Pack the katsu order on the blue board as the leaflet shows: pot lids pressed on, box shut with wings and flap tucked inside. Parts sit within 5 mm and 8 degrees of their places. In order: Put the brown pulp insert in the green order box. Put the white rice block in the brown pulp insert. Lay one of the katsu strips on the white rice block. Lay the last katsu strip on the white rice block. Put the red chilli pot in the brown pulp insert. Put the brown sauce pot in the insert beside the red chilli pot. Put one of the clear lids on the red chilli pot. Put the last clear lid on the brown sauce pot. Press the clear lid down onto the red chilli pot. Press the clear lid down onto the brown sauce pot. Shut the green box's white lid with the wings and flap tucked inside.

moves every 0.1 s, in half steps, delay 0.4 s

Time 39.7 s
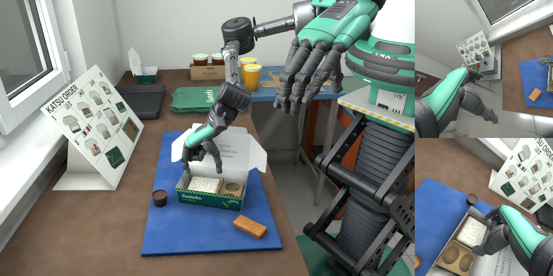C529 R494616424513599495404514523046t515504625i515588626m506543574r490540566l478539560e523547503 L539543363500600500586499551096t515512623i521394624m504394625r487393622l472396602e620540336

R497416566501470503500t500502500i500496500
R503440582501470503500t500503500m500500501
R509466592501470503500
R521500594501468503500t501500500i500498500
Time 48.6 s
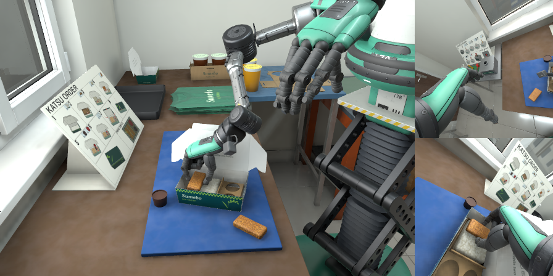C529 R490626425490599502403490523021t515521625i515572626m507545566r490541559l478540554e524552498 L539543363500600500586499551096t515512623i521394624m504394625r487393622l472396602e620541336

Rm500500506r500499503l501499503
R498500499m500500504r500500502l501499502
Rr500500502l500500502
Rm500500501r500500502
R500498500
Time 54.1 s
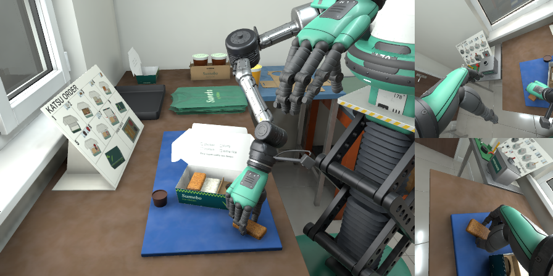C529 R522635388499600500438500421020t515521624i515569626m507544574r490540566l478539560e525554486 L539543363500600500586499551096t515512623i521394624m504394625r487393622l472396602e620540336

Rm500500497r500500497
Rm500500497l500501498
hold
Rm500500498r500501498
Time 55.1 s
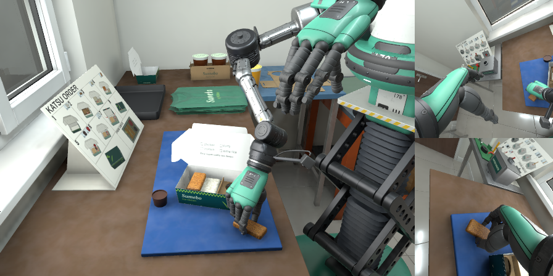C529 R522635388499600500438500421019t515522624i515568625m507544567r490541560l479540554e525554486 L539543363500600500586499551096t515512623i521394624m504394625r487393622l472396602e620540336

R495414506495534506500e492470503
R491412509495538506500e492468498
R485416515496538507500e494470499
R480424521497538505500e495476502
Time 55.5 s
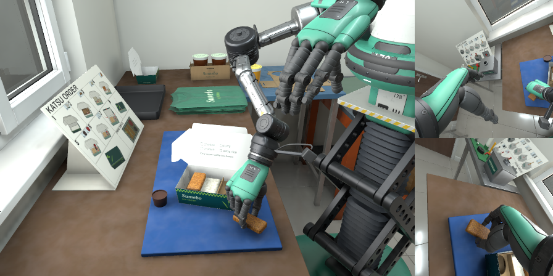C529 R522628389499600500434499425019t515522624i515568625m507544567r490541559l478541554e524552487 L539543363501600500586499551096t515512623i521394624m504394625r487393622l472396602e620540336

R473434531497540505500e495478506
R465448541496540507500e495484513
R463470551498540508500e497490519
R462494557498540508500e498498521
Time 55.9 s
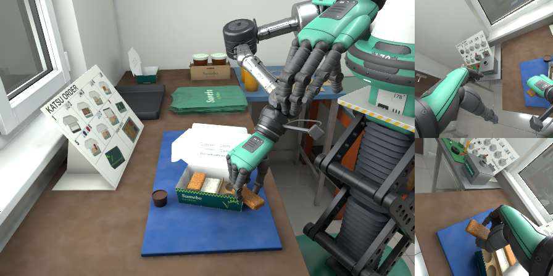C529 R520611391494600497417493444019t515522624i515568625m507544567r490541559l478541554e523546488 L539543363501600500586499551096t515512623i521394624m504394625r487393622l472396602e620541336

R463518559499540506500
R465534559499538506500
R469546556501538507500
R472554553501538507500
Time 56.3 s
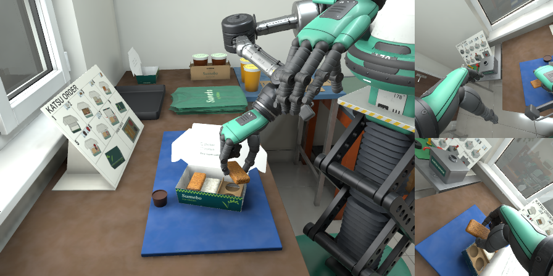C529 R513600399489599497405488470019t515522624i515568625m507544567r490541559l478541554e522542491 L539543363500600500586499551096t515512623i521394624m504394625r487393622l472396602e620540336

R475558548501536507500e505526498
R477554544501532507500
R481540533502524505500
R487528520501516503500
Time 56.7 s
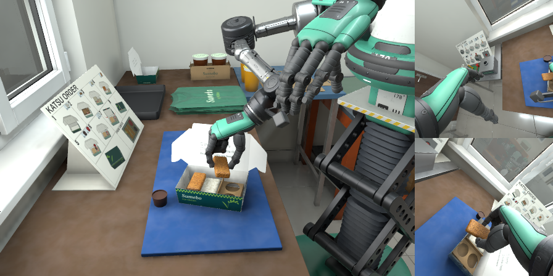C529 R505606411483599500401483498019t515522624i515568625m507544567r490541559l478541554e522546495 L539543363500600500586499551096t515512623i521394624m504394625r487393622l472396602e620541336

R494512511
hold
hold
hold
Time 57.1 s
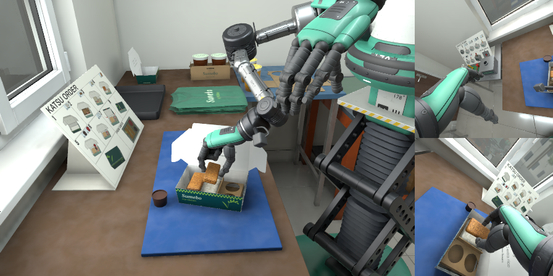C529 R500617420480598505404479520019t515522624i515568625m507544567r490541559l478541554e524551495 L539543363500600500586499551096t515512623i521394624m504394625r487393622l472396602e620541336

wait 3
R501514503
R501526503499500497500
R501530503
R499522502t500505499i500496499
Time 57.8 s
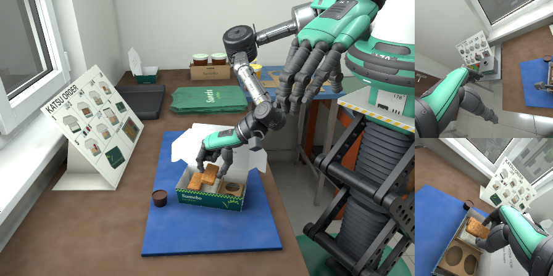C529 R499618422479598505405479523019t515522624i515568625m507544567r490541559l478541554e524552495 L539543363500600500586499551096t515512623i521394624m504394625r487393622l472396602e620541336

R501514503t500502500i500499500
R499504502t500499500i500501500
Rt500498500i500501500
R500498500t500498500i500502500
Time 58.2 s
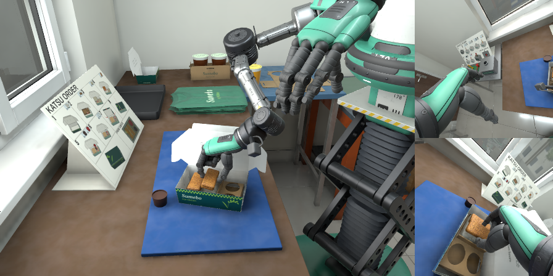C529 R499623422481598505405480523019t515522624i515568625m507544567r490541559l478541554e525554495 L539543363500600500586499551096t515512623i521394624m504394625r487393622l472396602e620541336

Rt500498500i500502500
Ri500503500m500500501r500500501l500500501
Rt500501500i500503500m500499504r500499503l500499502
Rt500501500m500499505r500499505l500498503
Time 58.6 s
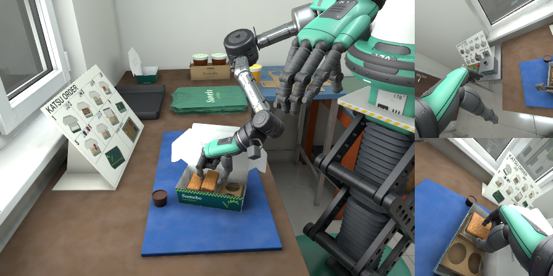C529 R499625422480598505405480523022t515520624i515569626m507544567r490541559l478541554e525555495 L539543363500600500586499551096t515512623i521394624m504394625r487393622l472396602e620541336

Rm499500505l501498503
R497498501m499500504r499500503l501499503
Rr500500502
Rr500500502
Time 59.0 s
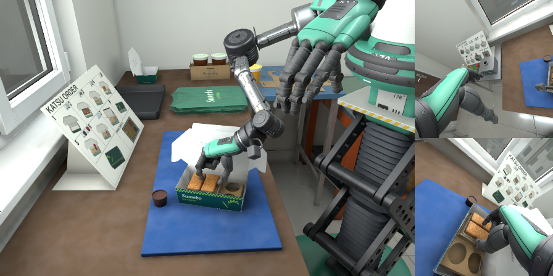C529 R499624422480598505405480523024t515519624i515573626m507543569r491541561l478540555e525555494 L539543363500600500586499551096t515512623i521394624m504394625r487393622l472396602e620541336

Rl500500501
hold
R500496500
R500480500
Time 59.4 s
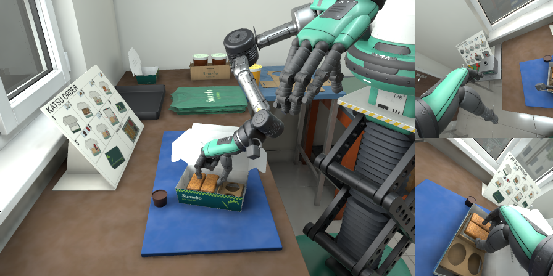C529 R499624422480598505405480523024t515519624i515574626m506543574r490540566l479539558e525555495 L539543363500600500586499551096t515512623i521394624m504394625r487393622l472396602e620541336

R500458500e494476508
R498430504502500496500e489460512
R497412510503498495500t500498500i500502500
R492400520504498493500t500493500i500507500
R488394532504498493500
R484398548504498493500
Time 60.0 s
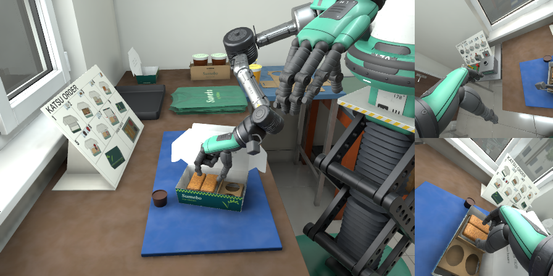C529 R499620422480598505405480523024t515519624i515574626m506543574r490540566l479539559e524553495 L539543363501600500586499551096t515512623i521394624m504394625r487393622l472396602e620541336

R483408563505498491500e503452564
R486430580506498492500e511456580
R491456592506498492500
R501494598505498491500
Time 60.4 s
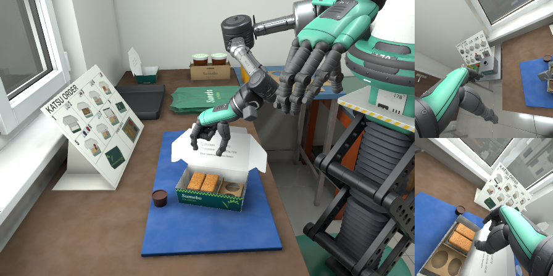C529 R497600426484599506404483521031t515514624i515579626m506543574r490540566l479539559e522544502 L539543363501600501586499551096t515512623i521394624m504394625r487393622l472396602e620541336

R512526594505498491500
R526556585506498492500
R536574575506496492500
R540582566505496491500
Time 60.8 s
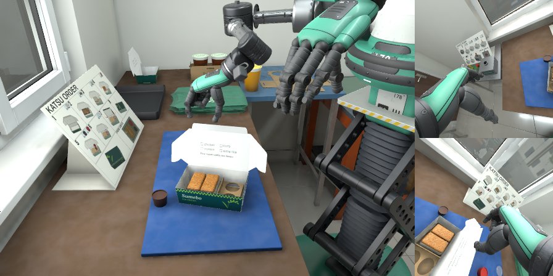C529 R495585442490599510403488519034t515513624i515581626m506543574r490540566l479539559e524536518 L539543363500600501586499551096t515512623i521394624m504394625r487393622l472396602e620541336

R544584563505498491500
R547584562505498494500
R548582561505498494500
R544574554504496493500
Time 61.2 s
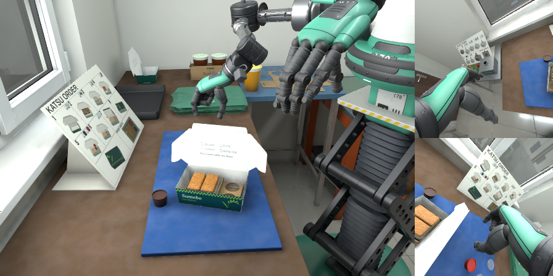C529 R500595460495599513402493517034t515513624i515581626m506543574r490540566l479539559e532537535 L539543363500600501586499551096t515512623i521394624m504394625r487393622l472396602e620541336

R539562547503498495500
R528544537502498496500
R518528525
R510512512
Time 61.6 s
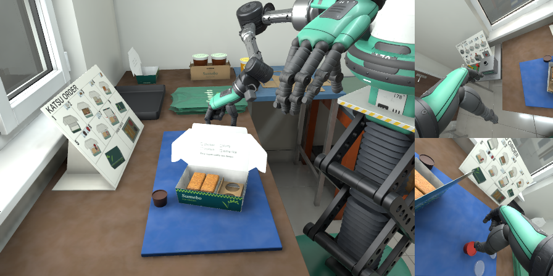C529 R509613474500599517401498515034t515513624i515581626m506543574r490540566l479539559e539540544 L539543363500600501586499551096t515512623i521394624m504394625r487393622l472396602e620541336

hold
hold
hold
hold
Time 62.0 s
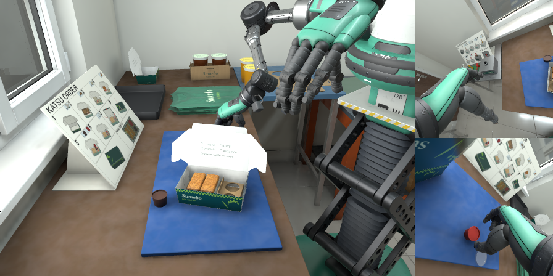C529 R515623482503598518401500513034t515513624i515581626m506543574r490540566l479539559e543541548 L539543363500600500586499551096t515512623i521394624m504394625r487393622l472396602e620541336

R500500500
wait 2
R499516497
R500530496498498499500
R501534498e490506488
R500528500
R500514500
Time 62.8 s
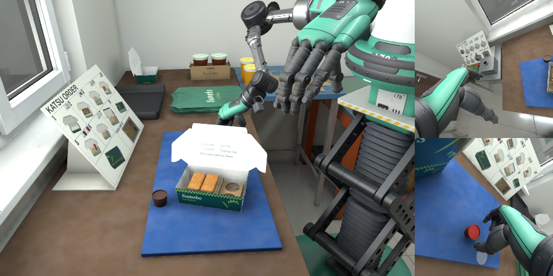C529 R516623482503598518401500513034t515513624i515581626m506543574r490540566l479539559e544541549 L539543363500600500586499551096t515512623i521394624m504394625r487393622l472396602e620541336

hold
R501500498
Rt500504500i500497500
Rt500506500i500495500
